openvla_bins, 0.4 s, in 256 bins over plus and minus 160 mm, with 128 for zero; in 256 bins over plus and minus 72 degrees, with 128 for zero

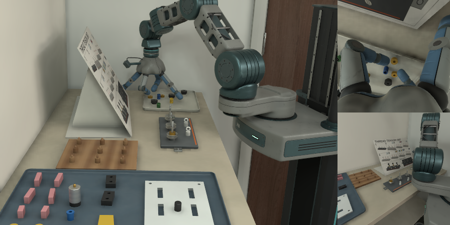R -71 -63 1734, -2 95 31, 40 -28 87, 31, tips 0 -25 128, 124 0 138, 0 25 128, -124 0 138. Base. Camera 504, 4 -95 -32

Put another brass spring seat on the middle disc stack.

128 136 131 128 128 128 49 128 128 128 128 128 128 128 128 128 128 128 128 128 128 128
